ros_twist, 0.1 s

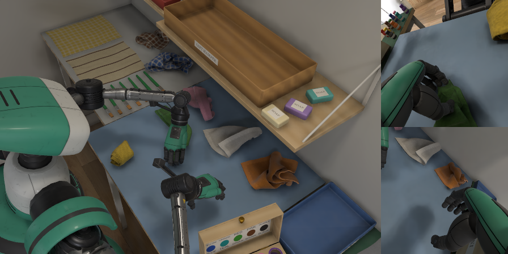R 441 -208 129, 1 0 -100, 99 11 1, 60, tips 15 9 124, 21 84 125, 4 84 125, -13 85 121, -27 87 109. L 502 57 17, 6 5 -100, 76 65 8, 36, tips 16 -26 123, 21 -74 125, 4 -79 125, -13 -76 122, -28 -78 109. Base. Camera 79 -652 1092, 38 54 -75, 82 -57 1

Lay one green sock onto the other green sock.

right_twist: {linear: {x: 0.000, y: 0.000, z: 0.000}, angular: {x: 0.00, y: 0.00, z: 0.00}}
right_gripper: {position: 0.060}
right_thumb: {thumb_x: 0.000, thumb_y: 0.000, thumb_z: 0.000}
right_index: {index_x: 0.000, index_y: 0.000, index_z: 0.000}
right_middle: {middle_x: 0.000, middle_y: 0.000, middle_z: 0.000}
right_ring: {ring_x: 0.000, ring_y: 0.000, ring_z: 0.000}
right_little: {little_x: 0.000, little_y: 0.000, little_z: 0.000}
left_twist: {linear: {x: 0.004, y: 0.006, z: -0.003}, angular: {x: 0.02, y: -0.01, z: 0.00}}
left_gripper: {position: 0.022}
left_thumb: {thumb_x: -0.002, thumb_y: -0.018, thumb_z: -0.001}
left_index: {index_x: 0.000, index_y: 0.019, index_z: -0.001}
left_middle: {middle_x: 0.000, middle_y: 0.017, middle_z: -0.002}
left_ring: {ring_x: 0.000, ring_y: 0.020, ring_z: 0.000}
left_little: {little_x: 0.000, little_y: 0.019, little_z: 0.000}
cmd_vel: {linear: {x: 0.000, y: 0.000}, angular: {z: 0.00}}
